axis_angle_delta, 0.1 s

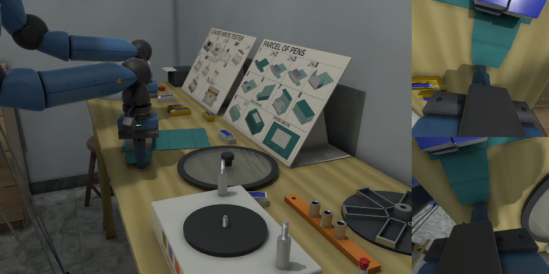R 338 -230 13, -1 -1 -100, 82 -58 0, 0. L 549 66 14, 1 0 -100, -82 58 -1, 0. Base. Camera -124 -982 413, 63 69 -36, 74 -67 -1

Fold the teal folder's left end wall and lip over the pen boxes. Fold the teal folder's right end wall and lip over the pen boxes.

right position: 0.3 0.3 0.9; rotation: 0.74 -0.67 0.07 0.5
left position: -0.3 -0.4 0.7; rotation: -0.66 0.72 -0.19 0.4; gripper: 0.0
base: 0.0 0.0 0.0
